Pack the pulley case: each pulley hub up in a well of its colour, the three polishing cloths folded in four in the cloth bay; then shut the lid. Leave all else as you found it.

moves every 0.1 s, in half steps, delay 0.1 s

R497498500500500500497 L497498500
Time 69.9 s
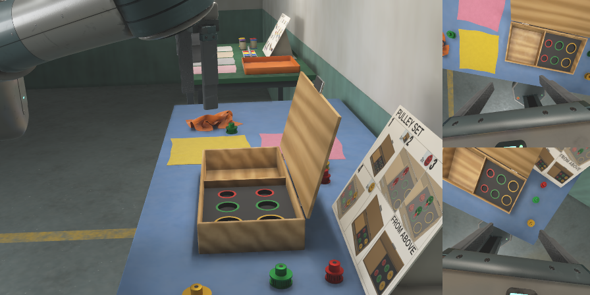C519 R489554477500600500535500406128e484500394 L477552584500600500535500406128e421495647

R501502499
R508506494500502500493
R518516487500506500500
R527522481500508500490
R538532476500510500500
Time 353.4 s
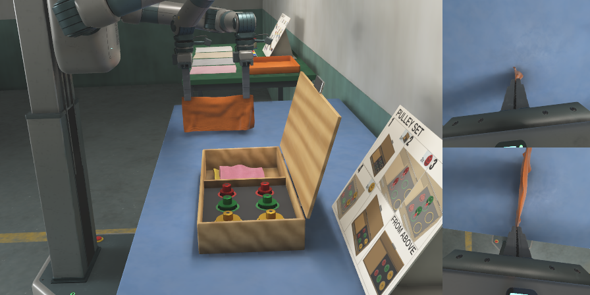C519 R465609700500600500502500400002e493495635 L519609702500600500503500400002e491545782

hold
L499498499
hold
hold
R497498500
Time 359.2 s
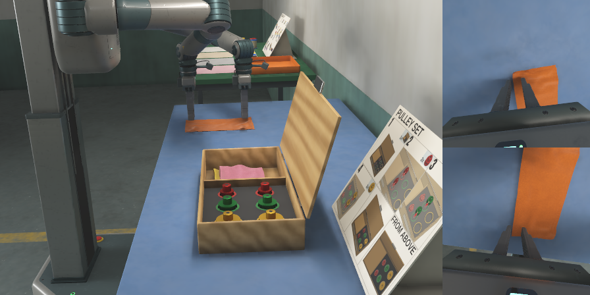C519 R465636735500600500502500400028e492530665 L518636737500600500503500400028e476557810

R505452474501484499504 L492450511500516497505
R511462460501472496500 L487462513499528496500
R514474449501462496503 L483472514499538496500
R515482439501456496500 L480480517499544496503
R516486435501452496504 L479486519499548496506
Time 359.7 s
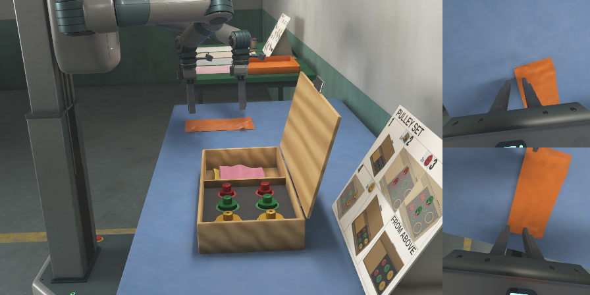C519 R466628729502600501518501402036e494523660 L516628740502600499487499401036e475552814

R518486433501452496500 L478486517499548496500
R516486435501452496500 L478486517497548494503e482484530
R519486435503452494500 L478486517497548494500e482482530
R518486433503452494506 L479486519497548494503
R518486433503452494500 L479486519499548496500
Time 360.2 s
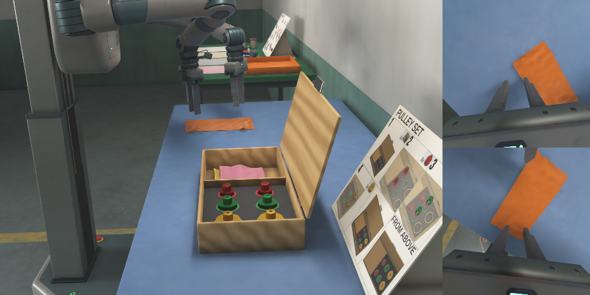C519 R470626717505600504549501413046e496518647 L512626743504600496456498410045e471549820

R516486435501452496500 L478486517499548496503
R519488438501452496500e498466436 L479488516499548496500
R519490443501452496503 L477488512497548494500
R525492457501452496500 L473492505499548496500
R527498473503452497500 L466496495497548497500
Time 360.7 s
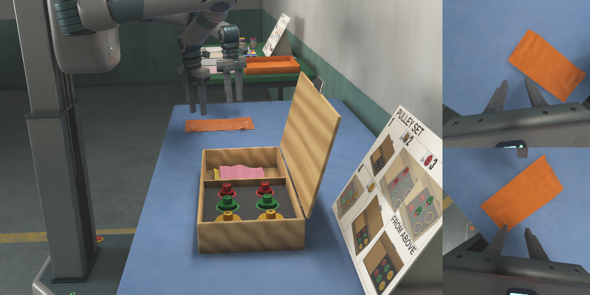C519 R475623705506600507574500433049e496511634 L509624747506600493429499430048e467546826

R532502490503452497500 L463502483497548497500
R537506502503452497500 L460508475496550499500
R540508514503450497500 L459510471497550500500
R541510518501450499500 L456510468497550500500
R541510518503452500500 L457510466499548499500
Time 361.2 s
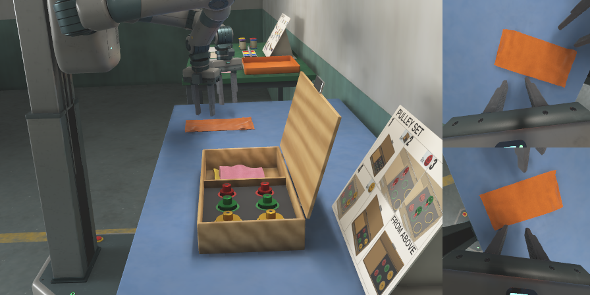C519 R481624704504599511592500461049e496509629 L502625744504599489410499457048e465547828

R540510517504452499500 L457510466497546497500
R536510515504456499500 L460508469497544497500
R531508514503462497500e501506507 L464506473497538500500e508500491
R526506511501468499500e500504511 L470506479497532500500
R521504510501474499500 L476504482499526501500
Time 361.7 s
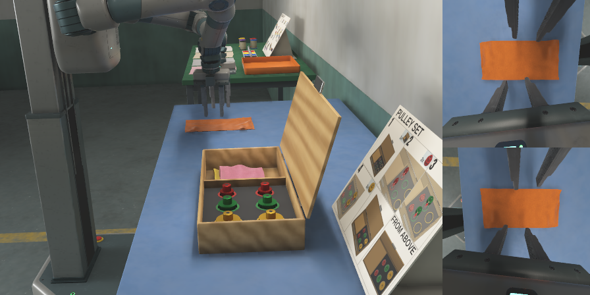C519 R489627707501599513600500490049e496510630 L494627738502599487401500486048e466548826

R516502507501482499500 L483502486499518499500
R510500504501488499500 L486500489500514500500
R504500501501492499500
hold
hold
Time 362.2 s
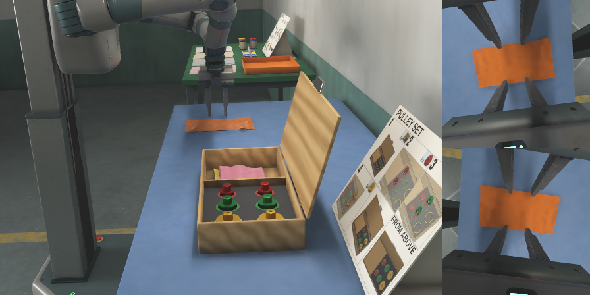C519 R492627709500599514600500502049e496510631 L491628736500599486400500497048e467548825

R499498499
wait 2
R500520503 L499520496
R501542507 L500542494
R502560513 L499560493
R503564514 L501562493
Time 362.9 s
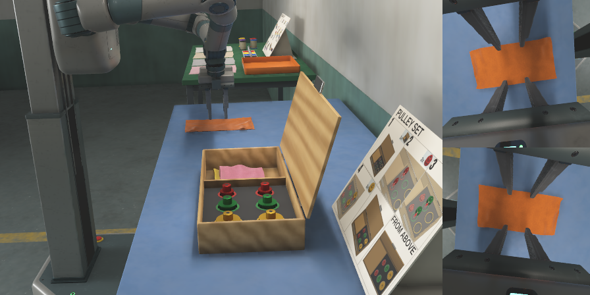C519 R492631710500599514600499502049e496513632 L491631735500599486400499498048e467550825

R502546510 L500546494
R500526506 L499526496
hold
hold
hold
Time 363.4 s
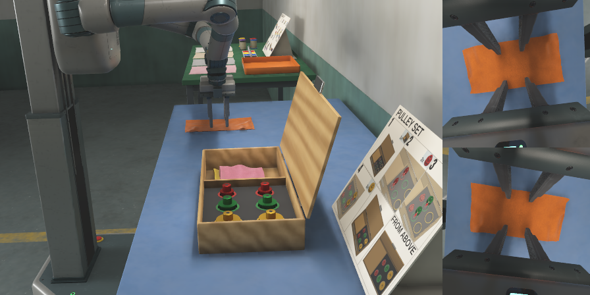C519 R493638711500599514600500502049e497520635 L491639735500599486400499497048e466555823

hold
R499500499 L499500499
L499502499
R497502497 L499504499
R496504499 L497506497
R497504500 L499506496
R497504500 L499506496
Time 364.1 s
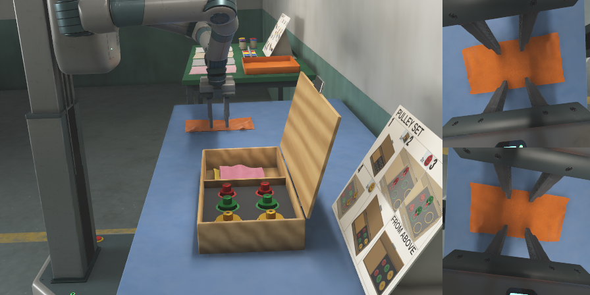C519 R493639711500599514600499502049e497520635 L492640735500599486400499497048e466555823

R499502499 L499506496
R499502499 L497506497
R499502499 L497508497
R499504499
R499504499500500500495 L497506497500500500494
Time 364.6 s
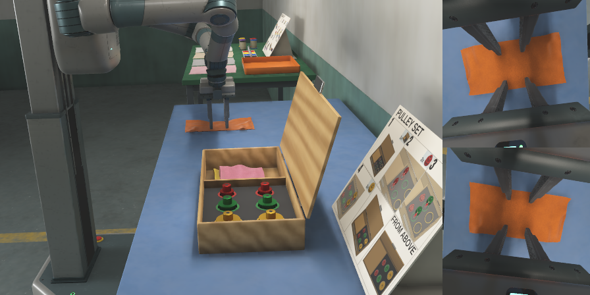C519 R493640712500599514600499502049e497521635 L492641734500599486400500497048e466556823

R499506499
R499506499
R499506499 L497504500
R499506499500500500493 L497504500500500500495
R499504499
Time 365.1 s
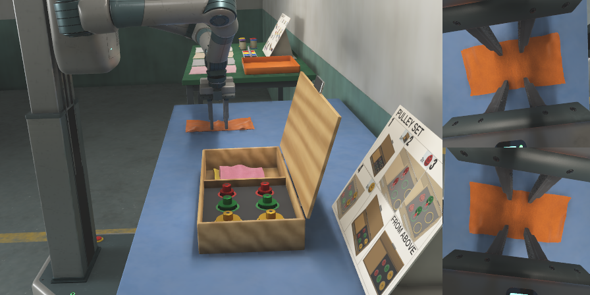C519 R493641712500599514600500502044e497522635 L492641734500599486400500497043e467556823

hold
L499506499
R499504499500500500496 L499506499500500500494
hold
L497504500
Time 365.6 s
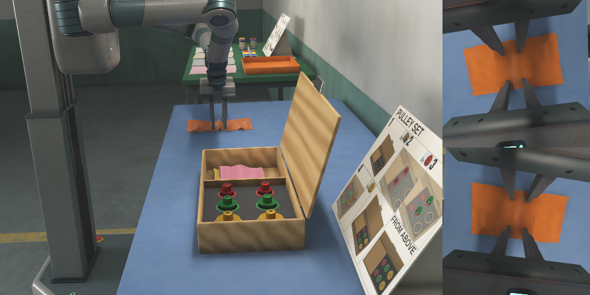C519 R493641712500599514600500502033e497522635 L492641734501599486400500497032e467556823

hold
R499504499500500500494 L497504500500500500495
hold
hold
L499506499
R497502497501500499494 L499506499500500500495
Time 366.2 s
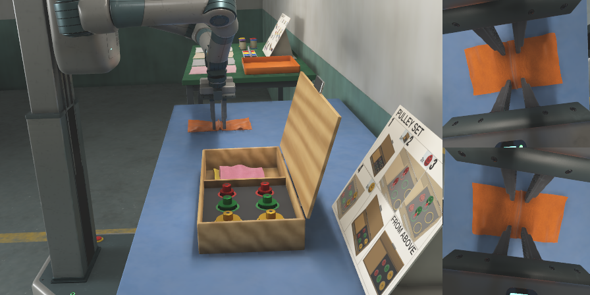C519 R493641712500599513600500502028e497522636 L492641734501599486400500497027e466556823

hold
R497504497 L497504500
hold
R499504499500500500495 L497504500500500500494
hold
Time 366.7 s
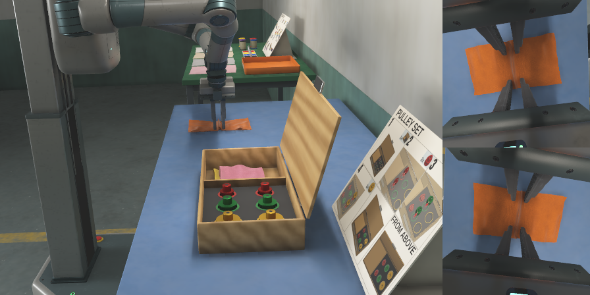C519 R493641712500599514600499502017e497522635 L492641734501599486400500497017e466556823

L499506499
hold
R497504497500500500494 L497506500500500500495
L497504500
hold
R496506499
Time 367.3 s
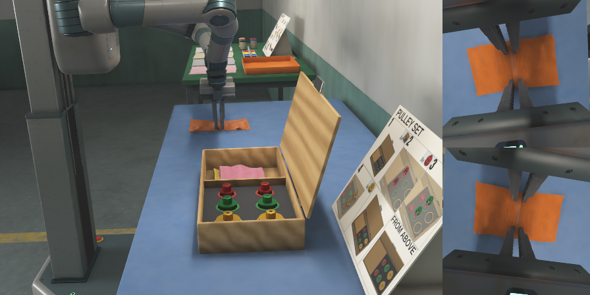C519 R493641712501599514600499502012e497522636 L492641734501599486400500497013e466556823

R496504499501500501494 L499506499500500500494
R496504499501500501494 L499506499501500501494
R497506497
hold
R497504497 L497504500500500500500
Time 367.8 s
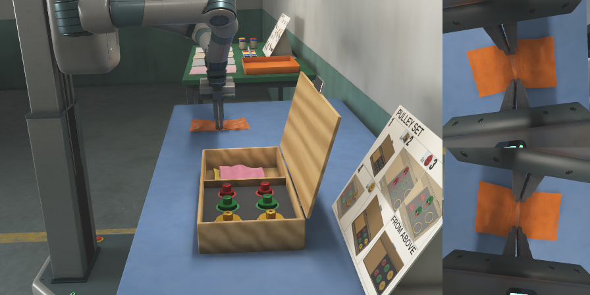C519 R493641712500599514600499502005e497522635 L492641734500599486400500498004e466556823

hold
hold
L497506500
R497506497
hold
R497504497
hold
hold
hold
R497506497 L497504500
hold
R497504497
L499506499
hold
hold
R497506497
L497504500
hold
R497504497 L497506500
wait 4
R497506497
L497504500
hold
R497504497 L497506500
hold
hold
hold
R497506497
hold
R497504497
hold
hold
R497506497
L497504500
R497504497
L497506500
hold
R497506497
hold
R497504497
hold
hold
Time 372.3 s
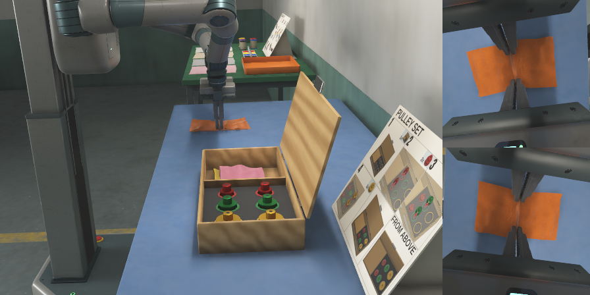C519 R493641712500599514600500502005e497522635 L492641734500599486400500498004e466556823

R497506497
hold
L497504500
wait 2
R497500497 L497500500
R497494497 L497494500
R496484499 L497484500
R494474497 L496472499
R494462497 L496460499
R494454497 L494454497
R496450499 L497450497
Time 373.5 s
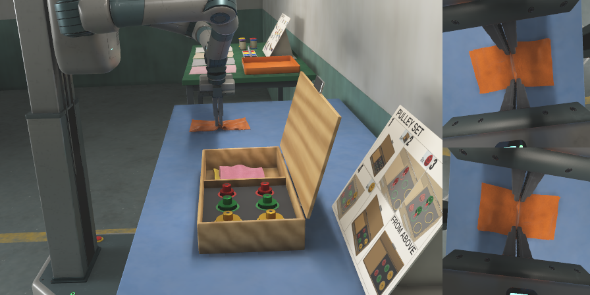C519 R492637712500599514600500502004e497520634 L491637734500599486400500498004e466555823

R496452499 L497452497
R496456499 L496458499
R496464499 L497464500
R496472499 L497472500
R497480497 L497480497
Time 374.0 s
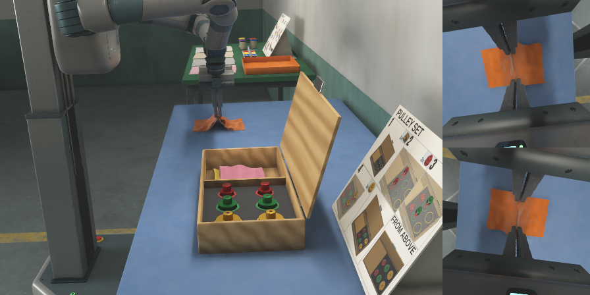C519 R492628712500599514600500502004e496513633 L491628734500599486400500498004e467550824

R497488497 L497488497
L499492499
hold
hold
hold
R499498499
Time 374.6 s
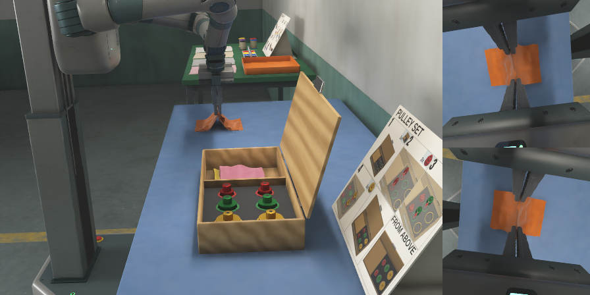C519 R492626712500599514600500502004e496512632 L491627734500599486400500498004e467549825

R497492500 L497492497
R496486499 L496486499
R493476499e497480506 L494476497
R493466499e497476500 L493468499
R491456497e494466500 L491456497
R490448499e494466494 L490448499
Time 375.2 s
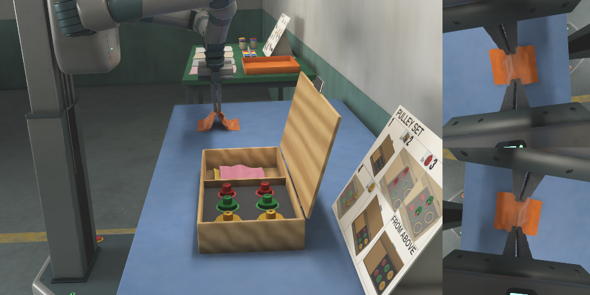C519 R491623712500599514600500502004e496509632 L490623734500599486400500497004e467548825

R489438497 L489438497
R489428497 L489428497
R486424497 L487424496
R484420499 L486420497
R486422497 L486420497
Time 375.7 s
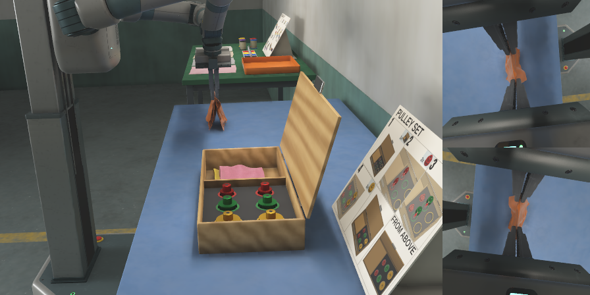C519 R490610712500599514600500502004e494500630 L489610734500599486400500497004e468541826

R487420499 L487420499e506450503
R486420497e482446490 L487420499
R487422499e482450490 L487420499
R487428499 L486428497
R487436499 L487438499
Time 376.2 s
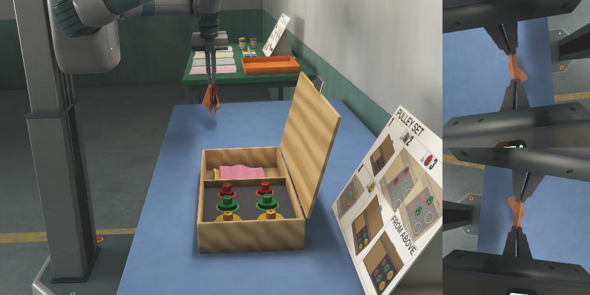C519 R487593712500599514600500502004e490488627 L486594734501599486400500498004e469530827

R489448497 L490448499
R491458497e494488489 L491456497
R493468499e499498493 L493468499
R494478497e501504493 L494476497
R496486499e501504496
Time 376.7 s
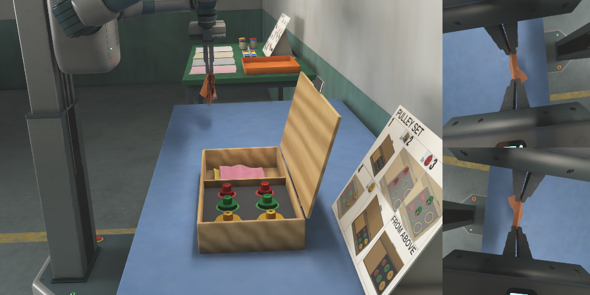C519 R486586712500599514600500502004e488484625 L485586734500599486400500497004e469526827

Re501506499
hold
hold
hold
hold
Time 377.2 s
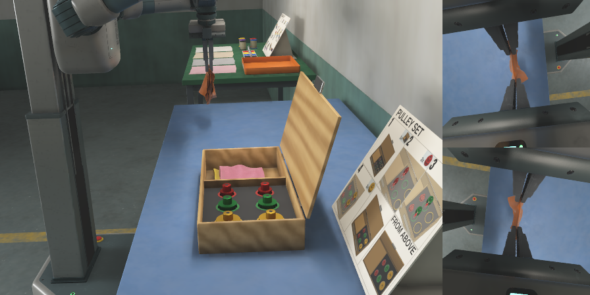C519 R486585712500599514600500502004e488484624 L485585734500599486400500498004e469525827

hold
hold
hold
hold
hold
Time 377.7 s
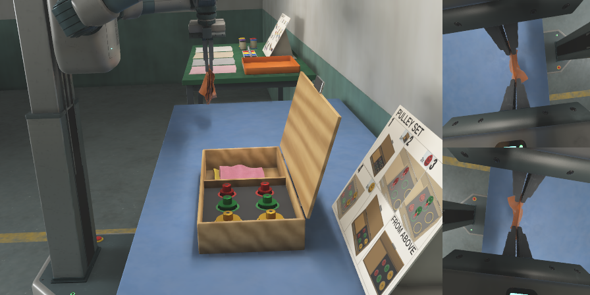C519 R486585712500599514600500502004e488484624 L485585734500599486400500498004e469525827

hold
hold
hold
B501497500
B502491500
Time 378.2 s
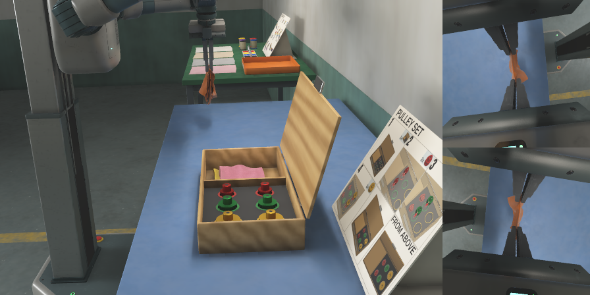C519 R486585712500599514600500502004e488484624 L485585734500599486400500498004e469525827

R499498496500500500500 B503483501
B504475501
B506468500
B508461500
B509456500
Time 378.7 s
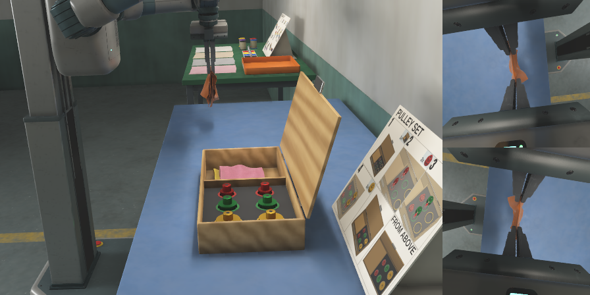C519 R488585700500599514600500502004e490484614 L487585722500599486400500497004e471525816

B510450501
B511445501
B512441501
B512437500
B513434500
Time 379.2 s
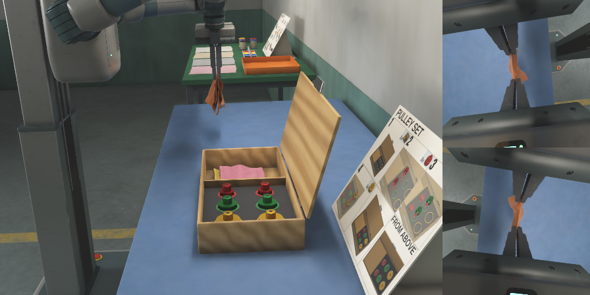C519 R494585672500599514600500502004e496484587 L493585694500599486400500497004e477525789

B513431501
B514430501
B514429501
B514429501
B513429501
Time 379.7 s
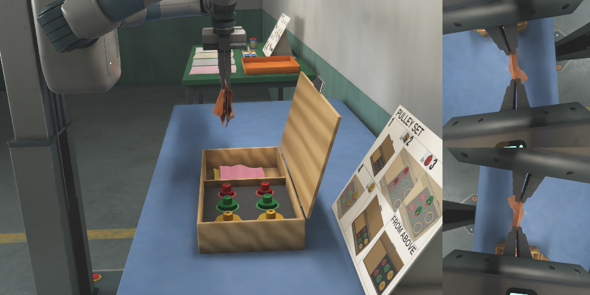C519 R502585634500599514600500503004e504484551 L501585656500599486400500497004e484525752

B513431501
B513434500
B513437500
B512441501
B511445501
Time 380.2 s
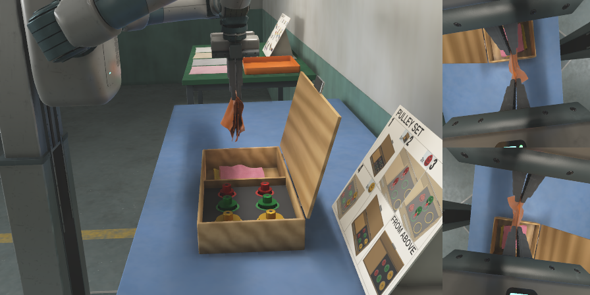C519 R509585598500599514600500503004e512484514 L508585620500599486400500497004e491525716

B509450500
B508456500
B507462501
B507468501
B505475500
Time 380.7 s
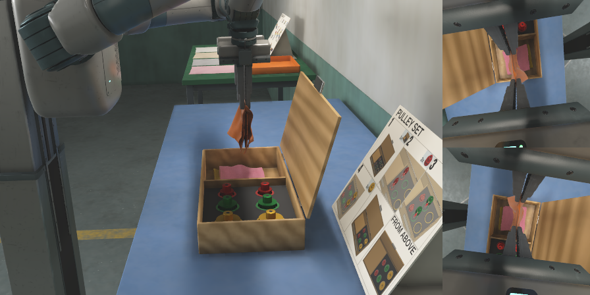C519 R514585574500599514600500503004e517484489 L513585596500599486400500496004e496525691

B503483500
B502491500
hold
hold
hold
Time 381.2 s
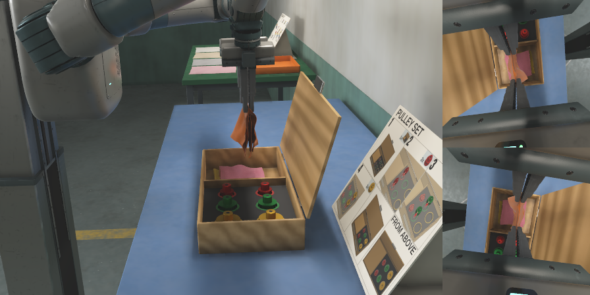C519 R515585568500599514600500503004e519484481 L514585590500599486400500496004e498525682

hold
hold
hold
hold
hold
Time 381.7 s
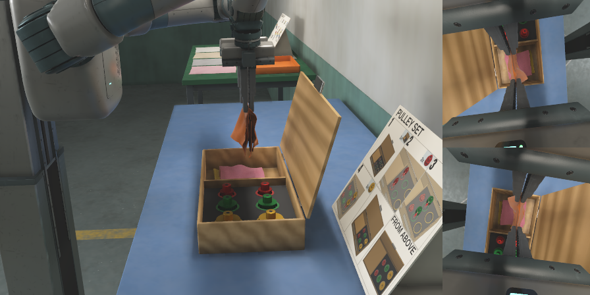C519 R516585568500599514600500503004e519484481 L514585590500599486400500496004e498525683

hold
hold
hold
R500500497500500497500 L500500497500500497500
R504502496501500496500 L504502496501500496500
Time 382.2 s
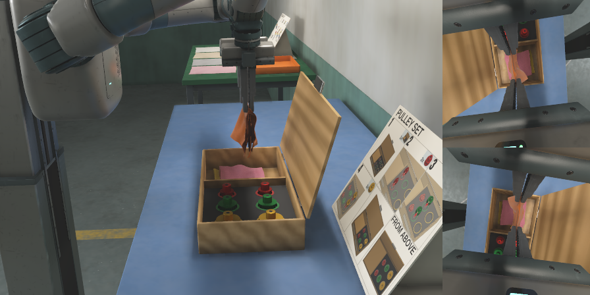C519 R515585568500599514600500503004e519484481 L514585591500599486400500496004e498525683

R508504497500500492500 L510504496501500493500
R513506496500500489500 L516506496500500489500
R518510493500500486500 L520510494500500486500
R524514493500500483500 L524512493500500483500
R528516491501502479500 L530516493501500479500
